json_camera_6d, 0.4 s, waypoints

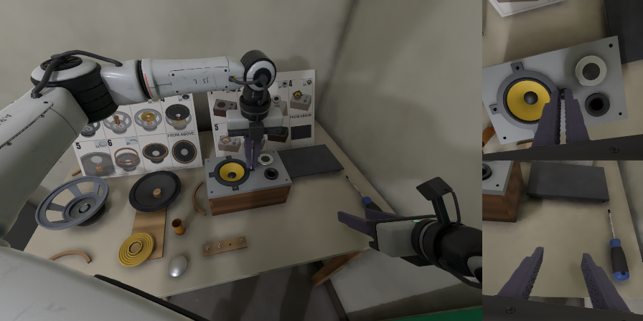R 283 136 456, -7 8 99, 99 -7 7, 60. L 31 6 548, 0 69 72, 99 -8 8, 7. Base. Head 18 46. Camera 536, 0 -70 -72
{"right": {"position": [0.283, 0.136, 0.456], "rotation": [-0.075, -0.995, 0.072, 0.995, -0.070, 0.072], "gripper": 0.060}, "left": {"position": [0.031, 0.006, 0.548], "rotation": [-0.112, -0.714, 0.691, 0.994, -0.081, 0.077], "gripper": 0.007}, "base": [0.000, 0.000, 0.000], "head": [0.318, 0.801]}

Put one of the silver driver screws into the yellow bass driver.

{"right": {"position": [0.283, 0.136, 0.456], "rotation": [-0.075, -0.995, 0.071, 0.995, -0.070, 0.072], "gripper": 0.060}, "left": {"position": [0.031, 0.012, 0.554], "rotation": [-0.112, -0.714, 0.691, 0.994, -0.081, 0.077], "gripper": 0.000}, "base": [0.000, 0.000, 0.000], "head": [0.317, 0.801]}
